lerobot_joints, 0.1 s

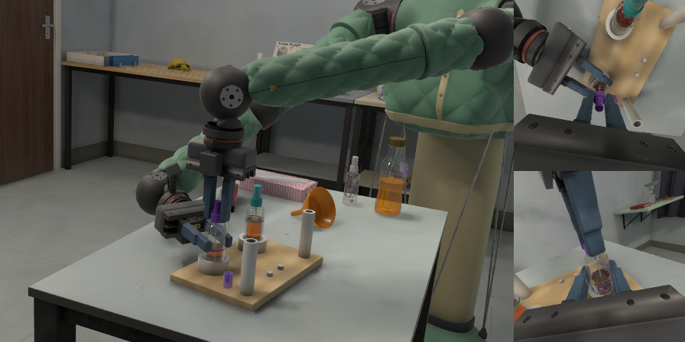R joints 59 8 -59 35 140 -58 81, 1047 78 69, 15 98 -14, 99 -15 0, 35. L joints 88 11 -108 46 102 -75 -131, 1047 76 122, 0 -1 -100, -27 96 -1, 20. Torso joints 659. Base. Camera 1727 757 449, -73 -64 -25, -67 73 9
{"right_j1.pos": 59.5, "right_j2.pos": 7.7, "right_j3.pos": -58.9, "right_j4.pos": 34.8, "right_j5.pos": 139.6, "right_j6.pos": -57.9, "right_j7.pos": 81.2, "right_grip.pos": 32, "left_j1.pos": 88.3, "left_j2.pos": 11.1, "left_j3.pos": -108.5, "left_j4.pos": 45.5, "left_j5.pos": 102.1, "left_j6.pos": -74.7, "left_j7.pos": -131.1, "left_grip.pos": 19, "t1.pos": 658.5, "forward.pos": 0.0, "left.pos": 0.0, "turn_left.pos": 0.0}

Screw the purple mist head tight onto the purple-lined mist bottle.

{"right_j1.pos": 59.6, "right_j2.pos": 7.9, "right_j3.pos": -59.0, "right_j4.pos": 35.0, "right_j5.pos": 139.6, "right_j6.pos": -58.2, "right_j7.pos": 81.5, "right_grip.pos": 30, "left_j1.pos": 88.4, "left_j2.pos": 11.2, "left_j3.pos": -108.3, "left_j4.pos": 45.8, "left_j5.pos": 101.5, "left_j6.pos": -74.9, "left_j7.pos": -137.8, "left_grip.pos": 13, "t1.pos": 654.2, "forward.pos": 0.0, "left.pos": -0.1, "turn_left.pos": 0.0}
